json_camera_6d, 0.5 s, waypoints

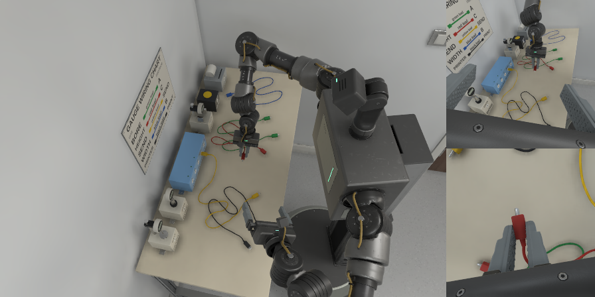R 94 25 1654, -7 71 70, -99 -15 5, 15. L 121 181 1076, -18 -57 80, 94 15 32, 110. Base. Camera 2345, -8 -53 -85
{"right": {"position": [0.094, 0.025, 1.654], "rotation": [-0.137, 0.690, -0.711, -0.988, -0.148, 0.048], "gripper": 0.015}, "left": {"position": [0.121, 0.181, 1.076], "rotation": [0.303, -0.808, -0.506, 0.936, 0.153, 0.316], "gripper": 0.110}, "base": [0.000, 0.000, 0.000]}

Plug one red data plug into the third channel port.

{"right": {"position": [0.035, 0.024, 1.637], "rotation": [-0.628, 0.505, -0.592, -0.722, -0.662, 0.201], "gripper": 0.000}, "left": {"position": [0.121, 0.181, 1.076], "rotation": [0.303, -0.808, -0.506, 0.936, 0.153, 0.316], "gripper": 0.110}, "base": [0.000, 0.000, 0.000]}
